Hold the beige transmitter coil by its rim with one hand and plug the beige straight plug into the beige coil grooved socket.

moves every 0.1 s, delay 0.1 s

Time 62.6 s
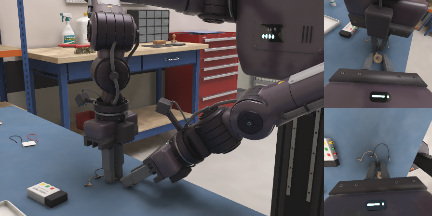C515 R477585419500600500555500583015e464485486 L485583416424557532539500592029e595504361

hold
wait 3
L501499501500500500510
R501499500500500501500 L501499501500500500507
hold
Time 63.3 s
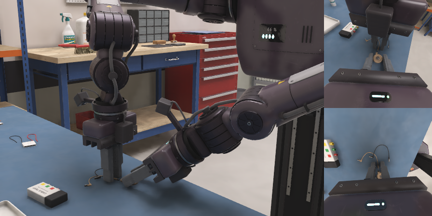C515 R476585420500600500555500583015e464485486 L485583416425558532539500592029e595504361

R501499501
hold
hold
R501500500500500500485 L502499500500500500464
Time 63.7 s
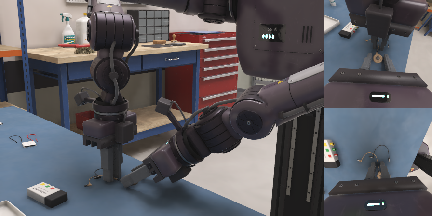C515 R476585420500600500555500583015e464485486 L485583416425558532539500592036e595504362

hold
hold
hold
hold
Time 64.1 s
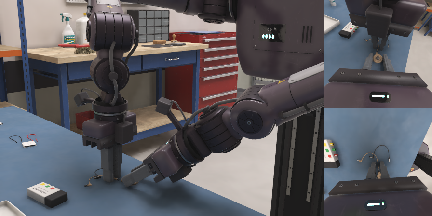C515 R476585420500600500555500583005e464485486 L485582416425558532539500592029e595504361

hold
hold
R501498501
hold
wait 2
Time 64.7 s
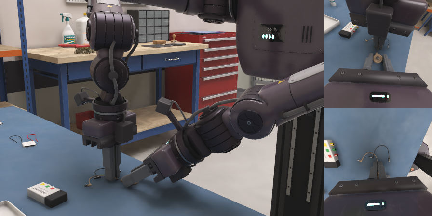C515 R476585420500600500555500583003e464485486 L485582416425558532539500592029e595504361

hold
R501499500
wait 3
R502499500
R503499500
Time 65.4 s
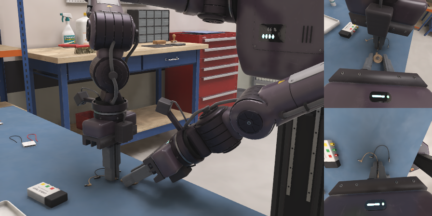C515 R476584420500600500555500583003e464485486 L485582416425558532539500592029e595504361

R503499499
R504499499
R505499498
R505499498
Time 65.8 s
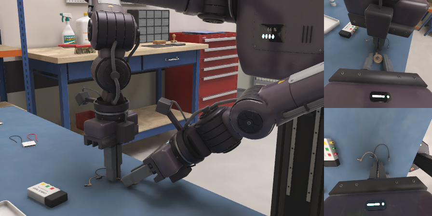C515 R477584419500600500555500583003e464485486 L485582416425558532539500592029e595504361

R505499498
R505499498
R504499498
L500499501500500501500
